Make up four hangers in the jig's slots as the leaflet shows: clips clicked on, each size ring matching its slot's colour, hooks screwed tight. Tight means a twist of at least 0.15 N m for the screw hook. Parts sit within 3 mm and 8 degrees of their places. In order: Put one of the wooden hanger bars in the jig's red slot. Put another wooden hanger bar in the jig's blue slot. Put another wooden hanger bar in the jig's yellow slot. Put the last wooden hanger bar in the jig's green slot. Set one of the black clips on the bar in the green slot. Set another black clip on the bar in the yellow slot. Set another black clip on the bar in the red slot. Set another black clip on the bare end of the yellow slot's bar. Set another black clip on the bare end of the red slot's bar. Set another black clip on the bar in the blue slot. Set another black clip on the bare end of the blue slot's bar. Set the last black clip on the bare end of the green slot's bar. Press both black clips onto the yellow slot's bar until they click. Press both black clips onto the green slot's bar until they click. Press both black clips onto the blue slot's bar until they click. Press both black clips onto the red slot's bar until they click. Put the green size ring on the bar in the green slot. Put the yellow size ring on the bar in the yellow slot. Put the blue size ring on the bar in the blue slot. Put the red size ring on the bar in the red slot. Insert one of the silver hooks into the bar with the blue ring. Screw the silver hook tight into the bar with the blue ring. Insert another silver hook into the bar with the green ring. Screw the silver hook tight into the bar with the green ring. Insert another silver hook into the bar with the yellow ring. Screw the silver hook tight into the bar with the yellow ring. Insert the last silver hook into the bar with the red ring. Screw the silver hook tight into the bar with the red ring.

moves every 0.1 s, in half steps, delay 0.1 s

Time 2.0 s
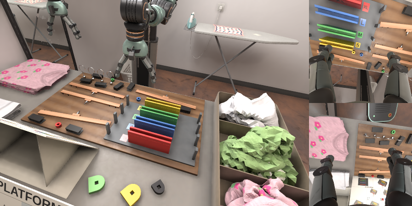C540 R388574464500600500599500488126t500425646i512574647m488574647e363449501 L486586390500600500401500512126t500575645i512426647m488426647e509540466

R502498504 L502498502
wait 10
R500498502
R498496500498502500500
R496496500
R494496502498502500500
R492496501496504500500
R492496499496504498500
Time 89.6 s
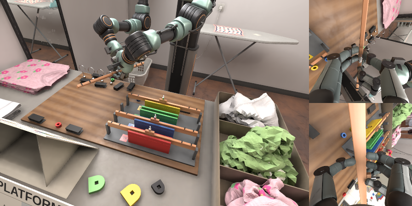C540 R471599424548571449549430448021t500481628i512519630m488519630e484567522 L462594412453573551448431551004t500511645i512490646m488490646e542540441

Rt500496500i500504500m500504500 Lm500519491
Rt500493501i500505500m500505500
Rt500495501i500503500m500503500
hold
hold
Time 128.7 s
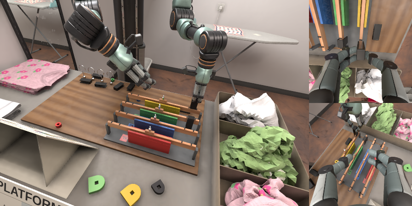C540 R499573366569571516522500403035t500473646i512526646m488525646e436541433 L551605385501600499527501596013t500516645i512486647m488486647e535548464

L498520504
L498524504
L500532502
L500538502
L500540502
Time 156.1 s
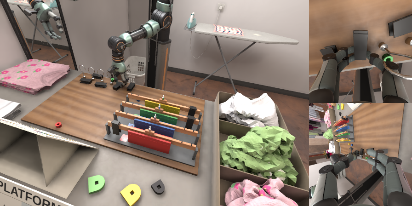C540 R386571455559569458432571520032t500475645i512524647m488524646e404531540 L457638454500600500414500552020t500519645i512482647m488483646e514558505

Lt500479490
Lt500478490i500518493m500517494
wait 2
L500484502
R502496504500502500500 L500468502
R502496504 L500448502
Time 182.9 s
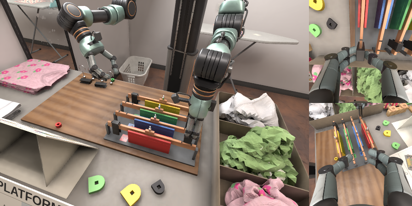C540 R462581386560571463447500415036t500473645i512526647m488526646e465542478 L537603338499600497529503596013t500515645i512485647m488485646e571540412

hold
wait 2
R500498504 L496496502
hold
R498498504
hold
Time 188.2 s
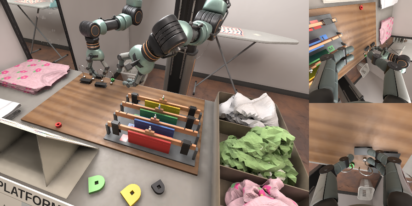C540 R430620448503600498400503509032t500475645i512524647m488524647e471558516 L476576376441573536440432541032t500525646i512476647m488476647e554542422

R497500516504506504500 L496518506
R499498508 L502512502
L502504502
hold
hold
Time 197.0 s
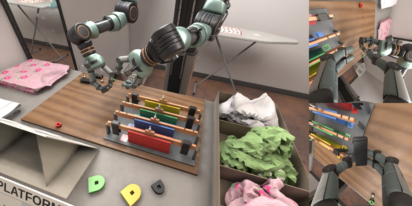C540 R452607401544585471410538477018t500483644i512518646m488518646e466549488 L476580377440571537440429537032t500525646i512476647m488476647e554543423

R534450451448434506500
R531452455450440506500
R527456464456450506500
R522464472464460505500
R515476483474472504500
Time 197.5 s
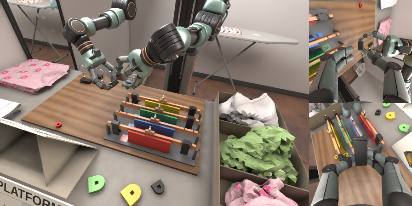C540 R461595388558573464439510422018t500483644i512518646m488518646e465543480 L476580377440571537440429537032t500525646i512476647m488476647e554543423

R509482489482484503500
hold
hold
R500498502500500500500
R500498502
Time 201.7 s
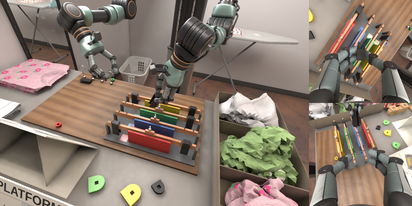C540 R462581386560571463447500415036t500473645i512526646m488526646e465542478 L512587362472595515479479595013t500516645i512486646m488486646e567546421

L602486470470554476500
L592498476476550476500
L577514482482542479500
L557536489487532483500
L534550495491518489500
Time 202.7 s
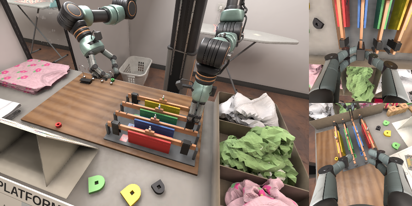C540 R463581386560571463447500415036t500473645i512526646m488526646e465542478 L541602354499600498529502596013t500516645i512486646m488486646e580550425

hold
L500498504
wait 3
L498498502
R498498504
hold
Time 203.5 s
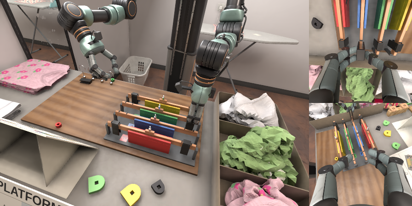C540 R463581386560571463447500415036t500473645i512526646m488526646e465542478 L541603354499600497529503596013t500516645i512486646m488486646e580550425

hold
hold
L502500502500496500500
L504504502500494500500
L504504502
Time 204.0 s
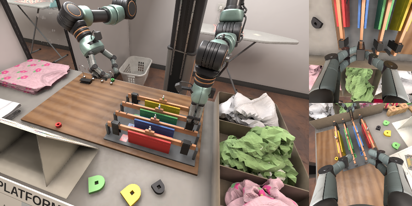C540 R462581386560571463447500415036t500473645i512526646m488526646e465542478 L541603354499600498527502596013t500516645i512486646m488486646e580550425

L502504502
L500506502
L500512502
L500518504
L500524504
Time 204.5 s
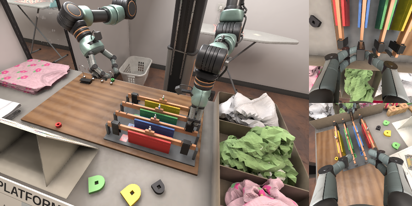C540 R462581386560571463447500415036t500473645i512526646m488526646e465542478 L541606353499600498527502596013t500516645i512486646m488486646e580550425

L500532502
L500540502
L500538504
L500532504
L500524504
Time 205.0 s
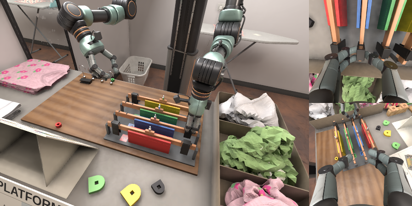C540 R462581386560571463447500415036t500473645i512526646m488526646e465542478 L541617353500600498527502596013t500516645i512486647m488486646e578550426

L500512502
L500506502
hold
hold
hold
R498484504t500491500i500509500m500509500 Lt500489495i500510496m500510496
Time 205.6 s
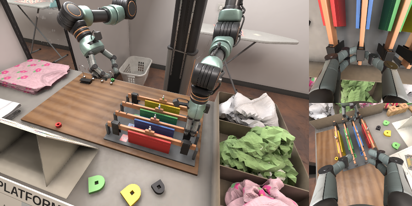C540 R462581386560571463447500415036t500473645i512526646m488526646e465542478 L541619353499600498527502596013t500516645i512486647m488486646e578550425

R495472508502502500500t500482500i500517500m500517500 Lt500499500i500501500m500501500
R486480519506508502500t500479500i500520500m500521500 Lt500501500i500499500m500499500
R475498534512514501500m500515500 Lt500502500i500497500m500497500
R462522547518520501500i500508500 L500490504t500503500i500496500m500496500
R453540560522526502500 L500482504t500503500i500496500m500496500
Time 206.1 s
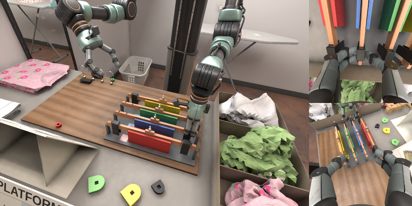C540 R459578390558573463442504418074t500453645i512545646m488545647e465544481 L541619353499600498527502596018t500518645i512484647m488484647e578550425

R449550570524530504500 L500472502i500496500m500496500
R448552576527532506500 L496462504500498502500t500503500i500496500m500496500
R448552582529534506500 L485458509504492504500t500504500i500496500m500496500
R449550588529534506500 L469458515509486507500
R451546588527534508500 L444462523513476513500
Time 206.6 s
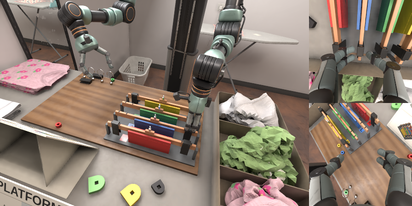C540 R445591409544583467421519441080t500451645i512548646m488548647e461550495 L540612354498600499524502597028t500523645i512478647m488478647e578550426

R451542592527534510500 L424466532517468517500
R454538596525534510500 L413466539524464518500
R454534600525534510500 L407464544528464518500
R460528600525534512500 L407466546529464516500
R462524603525536514500 L407468546531464516500
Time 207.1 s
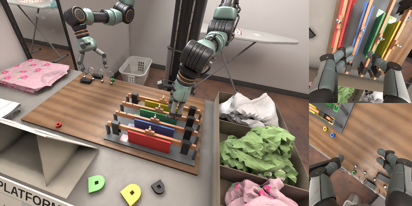C540 R431603434528593477406522475080t500451645i512548646m488548647e458554515 L519602363482597514496485599031t500525645i512476647m488476647e569548424

R464518603525536516500 L410476547533466513500
R466514603523534516500 L410484549535468511500
R470514599521532516500 L406490552537466509500
R475518588517528517500 L408496556539468507500
R483532566513522513500 L416500555537472505500
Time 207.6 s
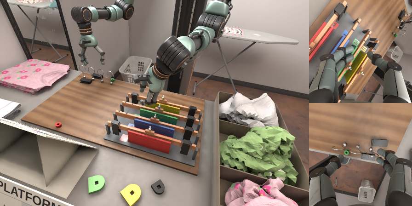C540 R420609462508599493401509511080t500451645i512548646m488548647e456553536 L492597377464586535469453583031t500525645i512476647m488476647e557544423

R490544545509516509500 L424500552534474503500
R496554524506508505500 L437500543530478500500
R503556510 L453498536524482500500
R504544502 L470496526516488501500
R504528502 L482498520510492499500
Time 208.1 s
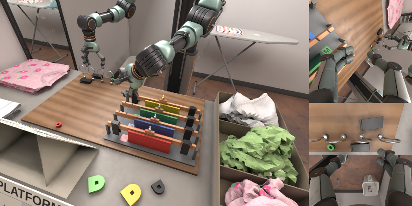C540 R417623473501600500403501524080t500451645i512548646m488548647e459554540 L471597390452572550453431554031t500525645i512476647m488476647e547539423

R502512502 L493498511
hold
hold
hold
hold
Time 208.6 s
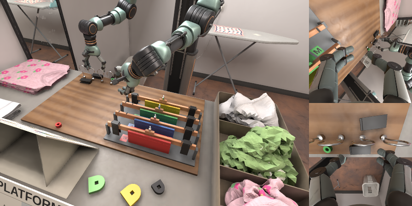C540 R417626473500600500403500524080t500451645i512548646m488548647e460554540 L469597392451571551451429551031t500525645i512476647m488476647e546539424

hold
R504498500 L506498500
hold
hold
hold
R502510500
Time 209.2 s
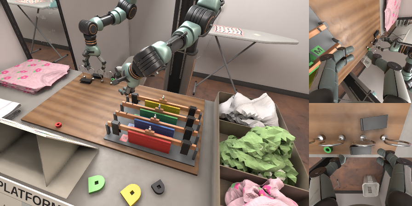C540 R417626473500600500403500524080t500451645i512548646m488548647e460554539 L470597392451571551451429551031t500525645i512476647m488476647e546539424

R502522500
R502532502498502502500
R502538502
R502534502
R502524500t500505500i500495500m500496500
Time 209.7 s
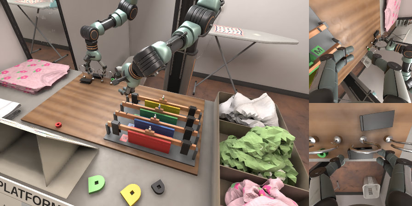C540 R417635473500600499403500525080t500451645i512548646m488548647e462555537 L470597392451571551451429551031t500525645i512476647m488476647e546539424

R502518500t500513500i500488500m500488500
R502512502i500488500m500488500
R502506502t500503500i500498500m500498500
Rt500506500i500495500m500496500
Rt500510498i500493499m500493499
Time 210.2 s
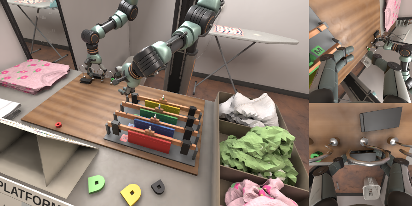C540 R418638473500600499403500525061t500461646i512539647m488539647e462555535 L470597392451571551451429551031t500525645i512476647m488476647e546539424

Rt500511498i500492499m500492499
Rt500512498i500490499m500490499
Ri500490499m500490499
R502496502
R502484502
R502470500
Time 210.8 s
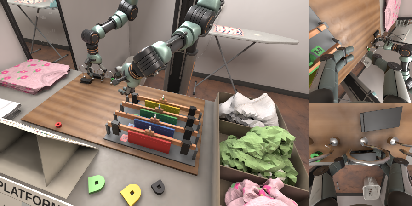C540 R418637473500600499403500525058t500462645i512537646m488537646e462555536 L470597392451571551451429551031t500525645i512476647m488476647e546539424

R502450500
R500432502
R500412500
R498400498
R495408490
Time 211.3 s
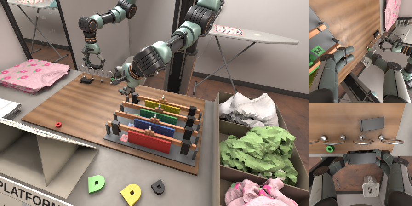C540 R417619473499600499403500525058t500462645i512537646m488537646e460554541 L470597392451571551451429551031t500525645i512476647m488476647e546539424

R492424481500502500500
R485448469500506500500
R480474455500508500500
R477506444500508500500
R479532434498506500500
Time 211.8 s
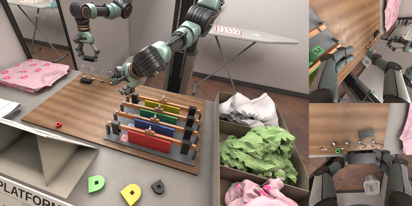C540 R413606464499600499404500529058t500462645i512537646m488537646e453552536 L470597392451571551451429551031t500525645i512476647m488476647e546539424

R488560431
R501578434500500500500
R515586439502496500500
R524580448502492502500
R527564462500492502500
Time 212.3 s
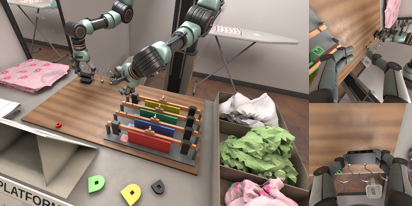C540 R412625447501600500404501529058t500462645i512537646m488537646e457554513 L470597392451571551451429551031t500525645i512476647m488476647e546539424

R524548474500492502500
R517536485
R511526493500496500500
R506518498
R504514500498500500500
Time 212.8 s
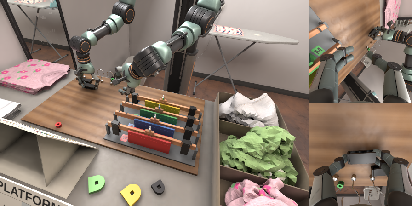C540 R416637441500600501403500524058t500462645i512537646m488537646e460553502 L470597392451571551451429551031t500525645i512476647m488476647e547539424

hold
hold
hold
hold
L500498504502500500500
Rt500508499i500494499m500494499 L500498504502502500500
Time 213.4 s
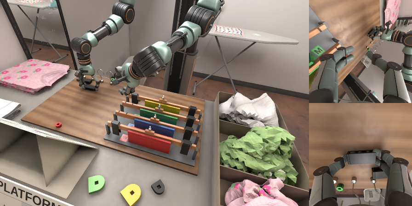C540 R417638441500600500403500524058t500462645i512537646m488537646e460553503 L470597392451571551451429551031t500525645i512476647m488476647e547539424

Rt500503500i500498500m500498500
Rt500499500i500501500m500501500
Rt500498500i500502500m500502500
Rt500497500i500503500m500503500
Rt500496500i500504500m500505500
Rt500494500i500507500m500507500
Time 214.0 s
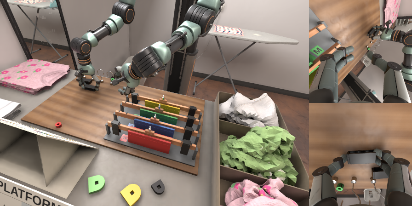C540 R417638441500600500403500524065t500459645i512540646m488541646e460553503 L470597392452570552452429551031t500525645i512476647m488476647e546538423

Ri500505500m500505500
hold
hold
R502496502
R502486502
R502476502
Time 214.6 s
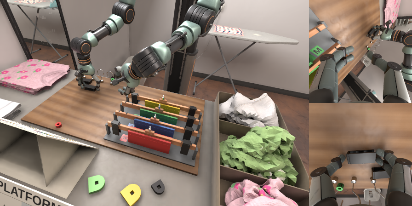C540 R417637441500600500403500524074t500454645i512545646m488545646e460553503 L470597392452570552452429551031t500525645i512476647m488476647e546538423

R500464502500492500500
R500456500500482500500
R498464502500462500500
R496476504500442500500
R496484504500426500500
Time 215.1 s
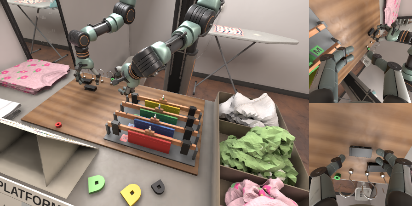C540 R416629441500600500400500503074t500454645i512545646m488545646e461554505 L470597392452570552452429551031t500525645i512476647m488476647e546538423

R494488502502416500500
R494492502502412500500
R494492502500410500500
R496492504500414500500
R496492504500418500500
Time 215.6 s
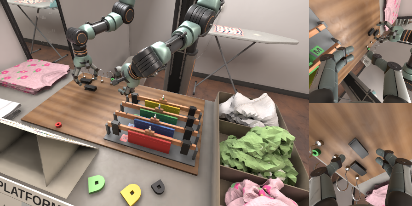C540 R414626441500600500429500430074t500454645i512545646m488545646e459553506 L469597392452570552452429551031t500525645i512476647m488476647e546538423

R498494502500434500500 L502498504
R498494502500448500500
R498496502500462500500
R500496502500476500500
hold
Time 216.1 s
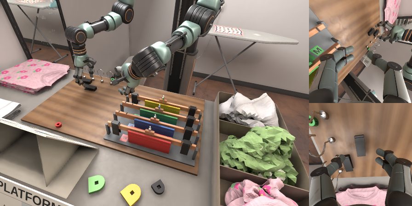C540 R413625442500600500473500404074t500454645i512545646m488545646e459553506 L469597392452570552452429551031t500525645i512476647m488476647e546538423

R502498502500498500500
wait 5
L502496502
hold
hold
L502498504
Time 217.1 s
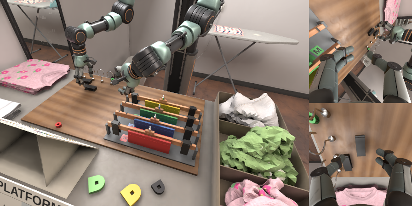C540 R413625442500600500475500403074t500454645i512545646m488545646e459553506 L469597393452570552452429551031t500525645i512476647m488476647e546538423

hold
Rt500509500i500491500m500491500
Rt500512500i500488500m500488500
Rt500512500i500488500m500488500
Rt500501500i500499500m500499500
Rt500507499i500494499m500494499
Rt500503500i500497500m500497500
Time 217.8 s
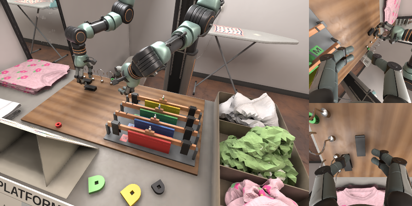C540 R413625442500600500475500403053t500465645i512535647m488535647e459553506 L469597393452570552452429551031t500525645i512476647m488476647e546539423

Rt500505500i500495500m500495500
Rt500504500
Rt500513497i500491498m500491498
Rt500503500i500498500m500498500
R500504502498498500500t500497501i500501501m500500501
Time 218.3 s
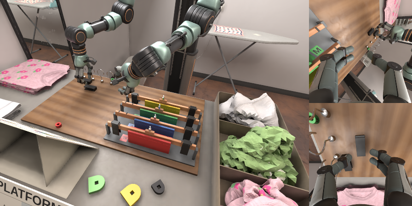C540 R413625442500600500475500403038t500473645i512528646m488529646e459553506 L469597393452570552452429551031t500525645i512476647m488476647e546539423

R498516502496496500500m500503501
R498528502
R500538502
R502536500t500509500i500491500m500491500
R502530500t500512500i500487500m500488500
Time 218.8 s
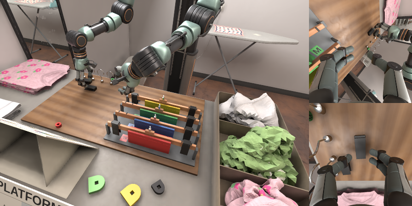C540 R413632442500600499477499403041t500471646i512529647m488529646e458553505 L469597393452570552452429551031t500525645i512476647m488476647e546539423

R502522502t500513500i500487500m500488500
R502514502498498500500t500503499i500497499m500498499
R502508502t500510495i500493496m500494497
Rt500520491i500486494m500487495
R502502502t500523489i500482493m500483494
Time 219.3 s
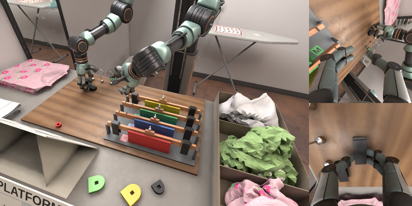C540 R413637442500600498478498403022t500481645i512520646m488520646e457552503 L470597393452570552452429551031t500525645i512476647m488476647e546539423

Rt500520491m500484494
Rt500520491i500482494m500483494
hold
hold
hold
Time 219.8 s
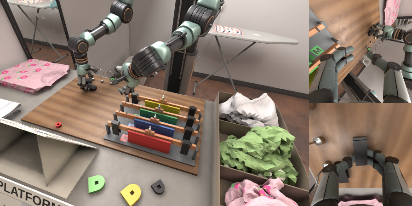C540 R413638442500600498478498403018t500483644i512518646m488518645e457552503 L469597393452570552452429551031t500525645i512476647m488476647e546539423

R502486500
R502472500 L502498500
R504458500500502498500 L502498500498498500500
R508450497498504496500
R521456484493506493500
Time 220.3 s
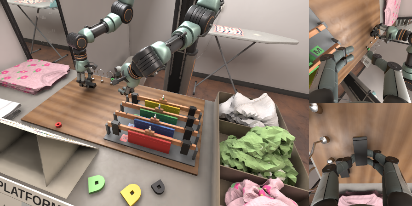C540 R413631441501600498477498403018t500483644i512518646m488518645e458553505 L469597392452571551451429551031t500525645i512476647m488476647e546539424

R538470471489512489500
R557482455484518481500
R572486442480522474500
R579484435477526470500
R583478435477526468500
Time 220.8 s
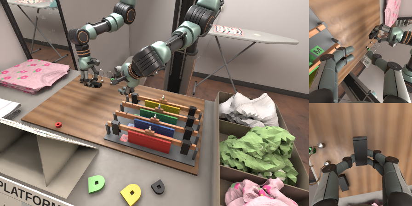C540 R427625429517597482461490409018t500483644i512518646m488518645e461554505 L469597392452571551451429551031t500525645i512476647m488476647e546539424

R583472435479526466500
R579468437481528463500
R575462440481528461500
R568462446483524465500
R557464455487518469500
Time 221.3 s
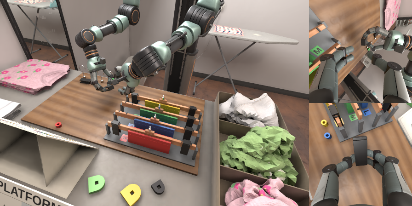C540 R449616411539582459436492424018t500483644i512518646m488518645e467554503 L469597392452571551451429551031t500525645i512476647m488476647e546539424

R545468464490516473500
R530476477495512482500
R519484488497506488500
R512490495
R504496500498500498500
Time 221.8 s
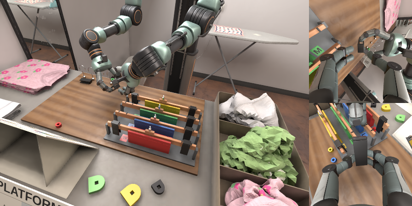C540 R459610403549571449427501432018t500483644i512518646m488518645e471555501 L469597392452571551451429551031t500525645i512476647m488476647e546539424

hold
hold
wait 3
R500498504t500519492i500482493m500483494
hold
hold
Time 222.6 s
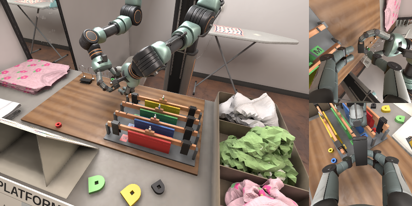C540 R458610404549571449427501432018t500483644i512518646m488518645e471555501 L469597392452571551451429551031t500525645i512476647m488476647e546539424

hold
B501496500
B504485500
B508471500
B511458500
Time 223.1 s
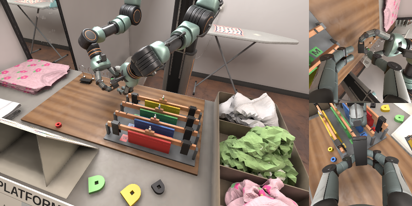C540 R456609404548571449427500432018t500483644i512518646m488518646e468555502 L467597393451570552452429551031t500525645i512476647m488476647e544539425

B513449499
B514445499
B514448499
R510496499 B513454500
B509466500
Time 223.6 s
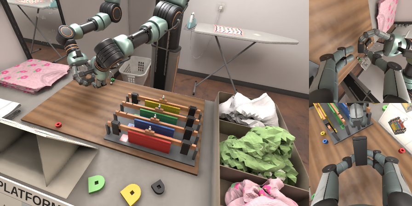C540 R426610414549570448427501432018t500483644i512518646m488518646e442555510 L437597402452571551451430552031t500525645i512476647m488476647e517539433

B505481500
hold
hold
hold
hold
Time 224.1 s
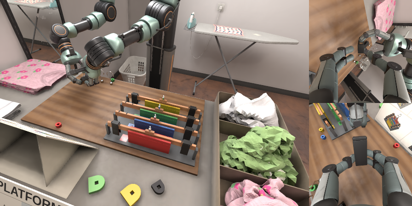C540 R421610415549571449427501432018t500483644i512518646m488518646e433555513 L432597404452571551451429551031t500525645i512476647m488476647e508539436

hold
hold
hold
hold
hold
